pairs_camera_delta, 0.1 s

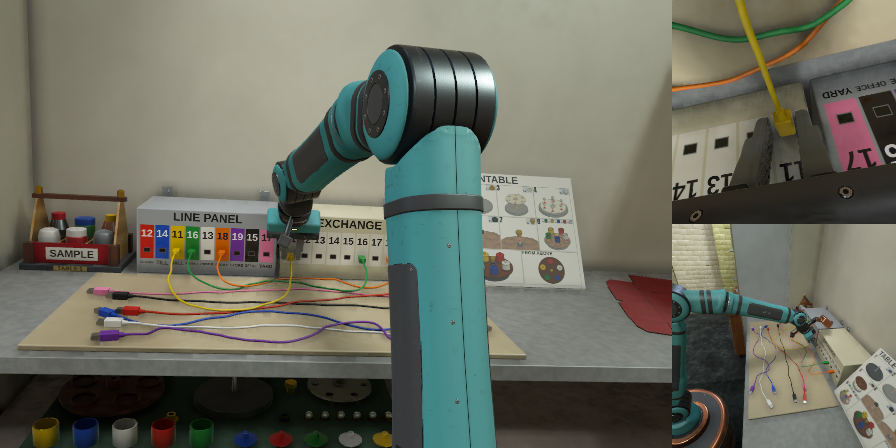R -101 66 1283, -11 68 72, -99 -4 -12, 22. Camera 381, 6 -98 -19

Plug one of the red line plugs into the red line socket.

position x=-1 y=-8 z=-14 rotation rx=+0.3 ry=-4.9 rz=-1.0 grip=-1
